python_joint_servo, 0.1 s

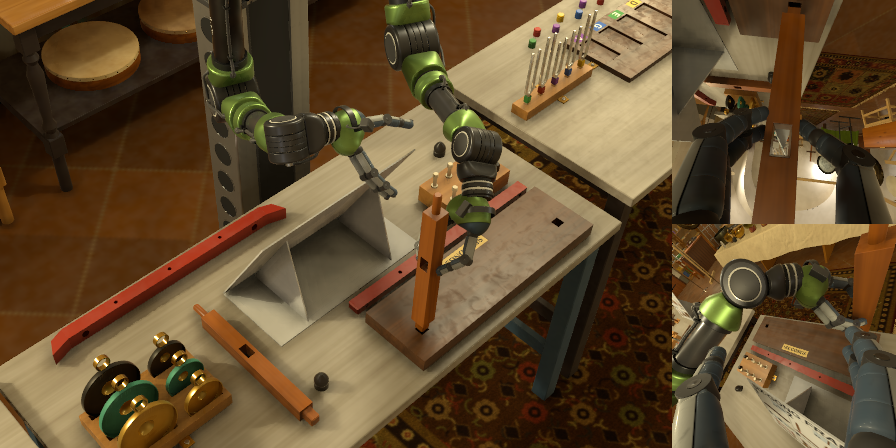R joints 21 -9 128 87 -105 70, 460 -141 381, 59 59 -56, 44 -81 -39, 126, tips 0 -75 146, 12 74 147, -12 74 147. L joints -27 23 73 24 -42 -147, 609 -187 238, -6 -74 -66, 100 -5 -2, 28, tips 0 21 144, 12 -23 147, -12 -24 147. Torso joints 693. Base. Camera 1314 -1160 1587, -49 49 -72, 70 71 1
right.servo_j([0.371, -0.155, 2.237, 1.512, -1.827, 1.215])
right.gripper.move(0.126)
right.move_thumb(0.000, -0.075, 0.146)
right.move_index(0.012, 0.074, 0.147)
right.move_middle(-0.012, 0.074, 0.147)
left.servo_j([-0.467, 0.400, 1.280, 0.420, -0.729, -2.569])
left.gripper.move(0.028)
left.move_thumb(0.000, 0.021, 0.144)
left.move_index(0.012, -0.023, 0.147)
left.move_middle(-0.012, -0.024, 0.147)
torso.move(0.693)
base.move(0.000, 0.000, 0.000)

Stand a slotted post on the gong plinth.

right.servo_j([0.371, -0.156, 2.237, 1.512, -1.827, 1.215])
right.move_thumb(0.000, -0.075, 0.145)
left.servo_j([-0.466, 0.402, 1.264, 0.430, -0.717, -2.582])
left.gripper.move(0.013)
left.move_thumb(0.000, -0.001, 0.135)
left.move_index(0.012, -0.002, 0.139)
left.move_middle(-0.012, -0.002, 0.139)
